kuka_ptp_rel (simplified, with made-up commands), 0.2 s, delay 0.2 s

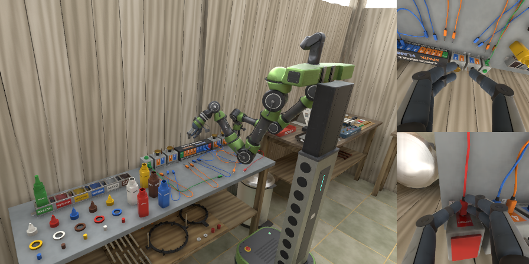R joints -12 30 68 -32 -99 -90, 633 -135 49, -3 15 -99, -14 98 15, 6, tips 0 -11 143, 12 12 146, -12 13 146. L joints 24 11 131 -36 -104 -115, 479 461 272, 43 12 -90, -20 98 3, 22, tips 0 20 145, 12 -19 147, -12 -19 147. Torso joints 698. Base. Camera -674 1376 902, 71 -60 -38, -63 -78 5

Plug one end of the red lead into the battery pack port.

R: PTP_REL {A1 -0.18, A2 -1.70, A3 2.98, A4 -0.10, A5 -1.16, A6 -0.51}
R: GRIP(0.0)
L: PTP_REL {A1 0.03, A2 -0.03, A3 0.09, A4 0.02, A5 -0.02, A6 -0.03}
L: GRIP(22.2)
